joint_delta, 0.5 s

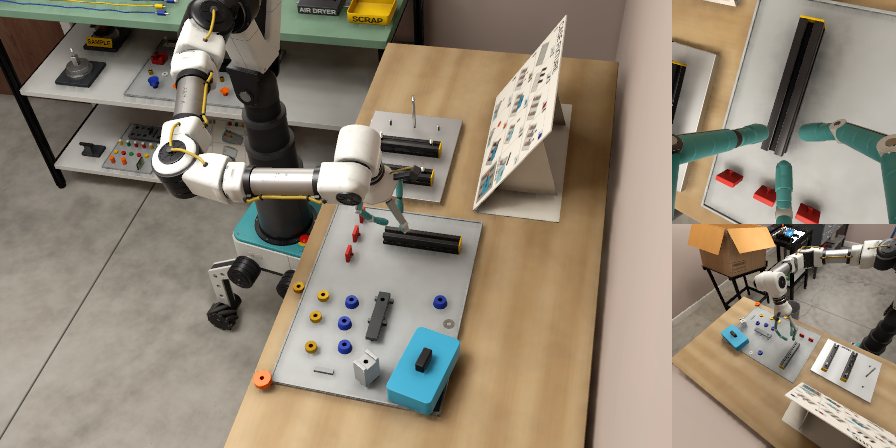R joints 60 71 -50 84 -83 90 -74, 536 -380 110, 8 34 -94, -9 -94 -34, 31, tips 0 -22 199, 19 11 200, -19 11 199. Torso joints 356. Base. Camera 1020 -1484 1375, -34 60 -72, 91 40 -9

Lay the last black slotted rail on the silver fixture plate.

R656412368480419572492499t500500500i501500500m499501501 B500500500
